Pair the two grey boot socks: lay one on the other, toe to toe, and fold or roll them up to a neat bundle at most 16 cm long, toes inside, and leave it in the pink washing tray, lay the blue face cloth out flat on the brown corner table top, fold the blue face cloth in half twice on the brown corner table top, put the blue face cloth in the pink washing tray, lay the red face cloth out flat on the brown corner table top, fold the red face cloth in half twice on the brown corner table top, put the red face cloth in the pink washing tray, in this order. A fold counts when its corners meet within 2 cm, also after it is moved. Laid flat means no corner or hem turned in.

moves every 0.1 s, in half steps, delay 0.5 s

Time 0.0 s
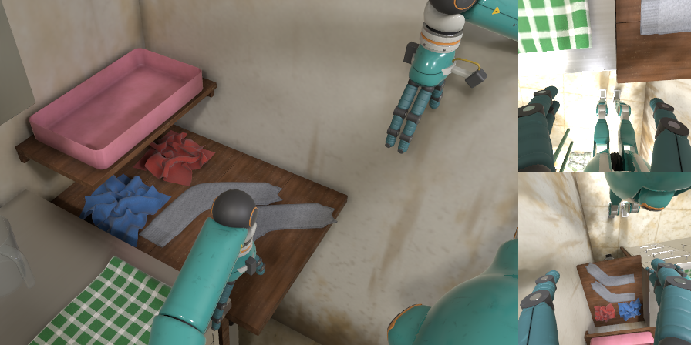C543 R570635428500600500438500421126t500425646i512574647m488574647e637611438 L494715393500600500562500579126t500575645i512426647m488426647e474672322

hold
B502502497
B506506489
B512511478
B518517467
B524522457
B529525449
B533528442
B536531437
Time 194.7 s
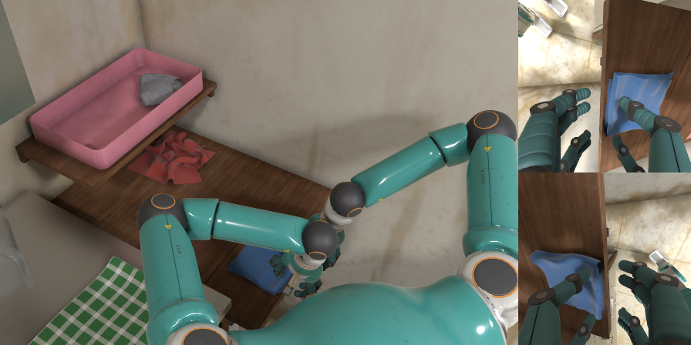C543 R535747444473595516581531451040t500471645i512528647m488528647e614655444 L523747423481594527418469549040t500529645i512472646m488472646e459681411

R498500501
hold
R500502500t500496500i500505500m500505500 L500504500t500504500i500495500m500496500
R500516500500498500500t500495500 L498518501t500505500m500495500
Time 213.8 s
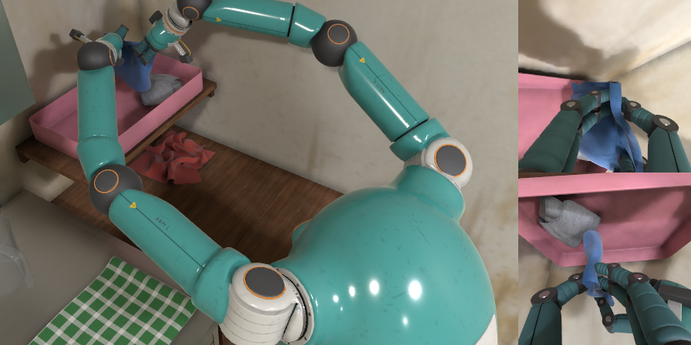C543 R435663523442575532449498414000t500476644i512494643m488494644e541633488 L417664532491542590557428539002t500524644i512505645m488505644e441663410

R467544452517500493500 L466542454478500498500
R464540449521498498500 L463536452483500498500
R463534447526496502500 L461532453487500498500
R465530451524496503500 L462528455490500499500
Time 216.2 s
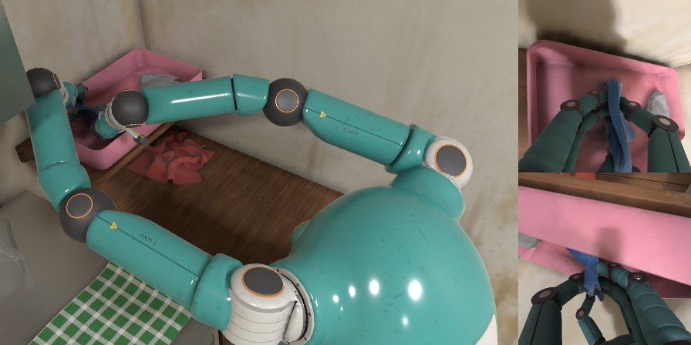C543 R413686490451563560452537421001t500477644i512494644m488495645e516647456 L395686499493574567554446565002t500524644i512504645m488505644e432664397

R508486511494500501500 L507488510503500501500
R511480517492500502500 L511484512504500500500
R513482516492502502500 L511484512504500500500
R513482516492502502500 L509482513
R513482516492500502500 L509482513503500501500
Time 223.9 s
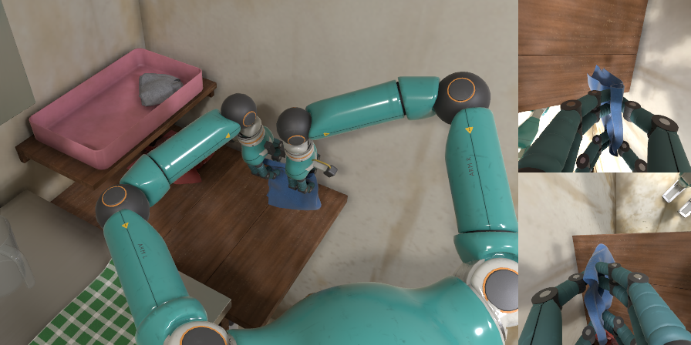C543 R532709465518594529451534420002t500477645i512495645m488495644e590629435 L512709473531592524548463579002t500523644i512505645m488504645e444670406

hold
hold
hold
R506520506504500498500 L505522509505500497500
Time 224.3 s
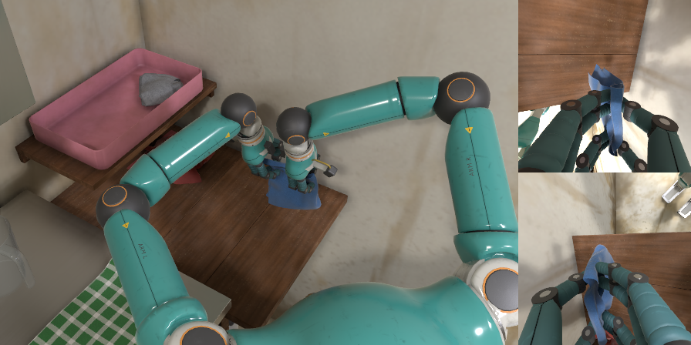C543 R532709464518594529451534420002t500477645i512495645m488495644e590629435 L512709473531592524548463579002t500523644i512505645m488504645e444670406

R511544512509500495500 L510544515509500495500
R513564511511500494500 L510564515512500493500
R508572502512500493500 L505572509514498492500
R492568477512500493500 L489570483514498492500
R474558452511498494500e434512495 L472558456512500493500
R466550441511500494500e424512489 L462550441510500493500
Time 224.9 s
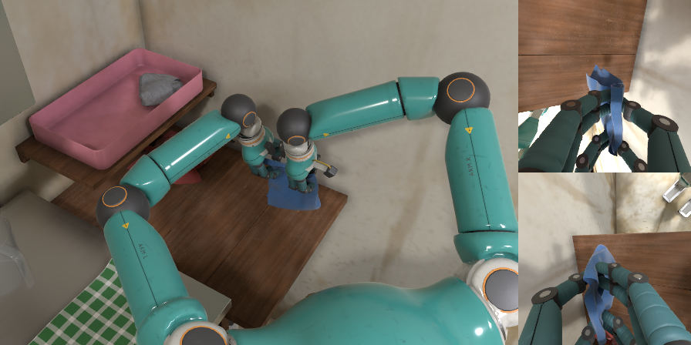C543 R532710465518594530451535420002t500477645i512495645m488495644e590629436 L513711474532591526548461579002t500523644i512505645m488504645e444672406

R465548439510500493500e425524491 L462550438508500494500
R464548438506500494500e425528488 L462548438507500496500
R464548438505500497500 L462548438505500497500
R464544438505500497500 L462544438504500495500
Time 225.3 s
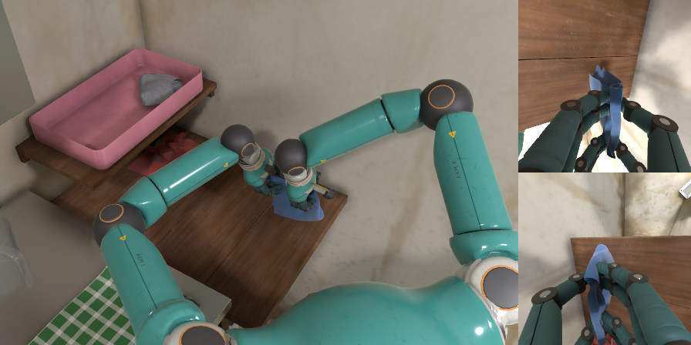C543 R533727463523589539454545424002t500476645i512495645m488495644e580635437 L513727474537586535545450574002t500523644i512505645m488504645e435684400

R464542438504500498500 L462540438503500496500
R467534443502500499500 L465534444502500499500
R471528450t500502499m500499500 L469528451
R478520459 L475520461
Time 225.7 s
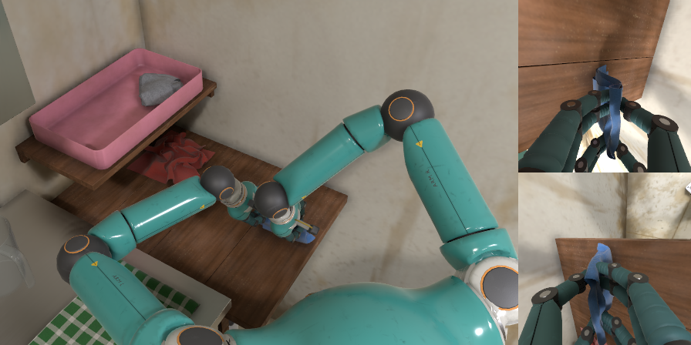C543 R525736452527586544456551426002t500476645i512495645m488496644e567639435 L506737462540582540543444571002t500523644i512505645m488504645e425689390

R484512470500500500500 L482514471
R491506484t500503499i500498499m500498500 L490506485
Rt500504499i500497498m500497499 L495502496500500500500
Rt500503499i500498499m500498499
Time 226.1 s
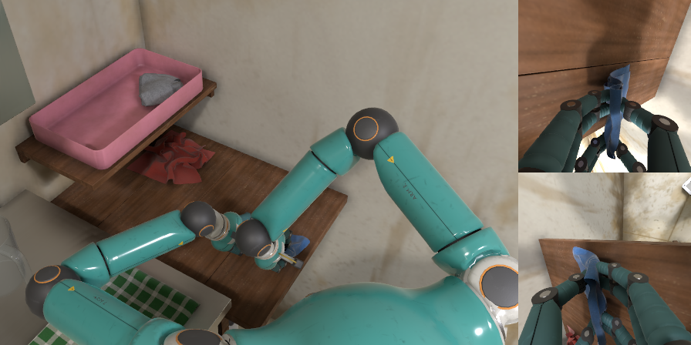C543 R517745438528584547457554428002t500476645i512495645m488496644e553646431 L498745448542580543542441569002t500523644i512505645m488504645e415693376

Rt500504499m500497499
Rt500505498i500497498m500497498
R501500502t500503499i500504500m500504500
R503500505t500498500i500519502m500520502
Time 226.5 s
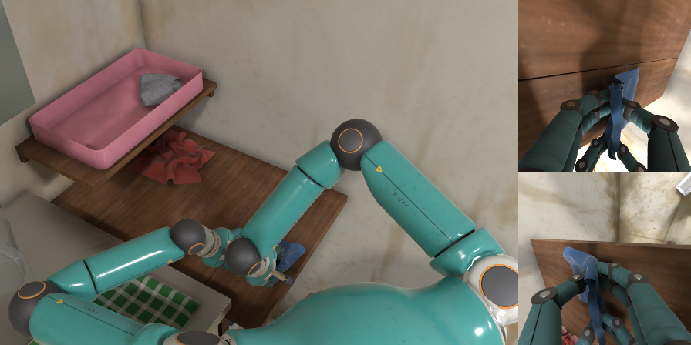C543 R513748431528584547457555428002t500477644i512495645m488495644e547650428 L493748442542580543542441569002t500523644i512505645m488504645e411693369

R504500507t500494502i500530503m500531503
R504500507t500493502i500526502
R504500507i500519500m500519501
R504500507
hold
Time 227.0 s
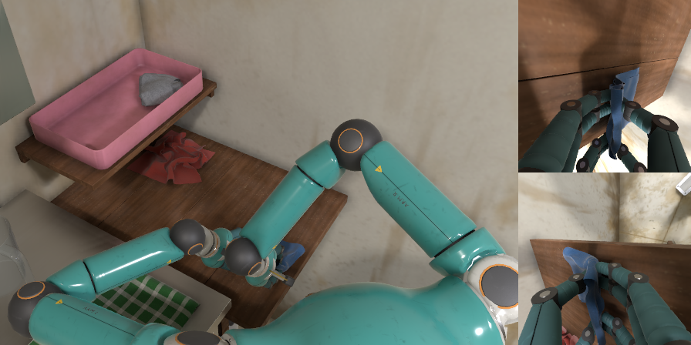C543 R513748432528584547457554428001t500477644i512496644m488495644e547650428 L494749442542580543542441569002t500523644i512505645m488504645e411693369

Ri500502500
hold
hold
R495478491 L500500500502500499500
